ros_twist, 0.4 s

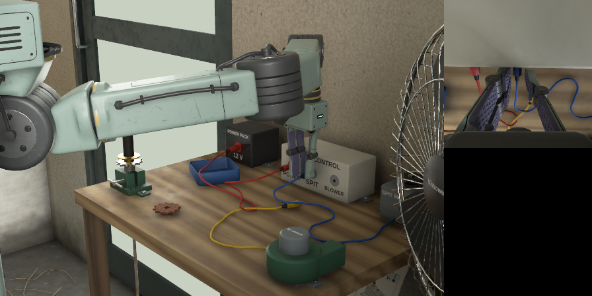R 829 14 60, 1 -1 -100, 0 -100 1, 20. Base. Camera -125 -869 520, 61 73 -30, 77 -64 -2

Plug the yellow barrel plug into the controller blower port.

twist: {linear: {x: -0.042, y: -0.048, z: 0.037}, angular: {x: 0.01, y: 0.01, z: -0.37}}
gripper: {position: 0.020}
cmd_vel: {linear: {x: 0.000, y: 0.000}, angular: {z: 0.000}}
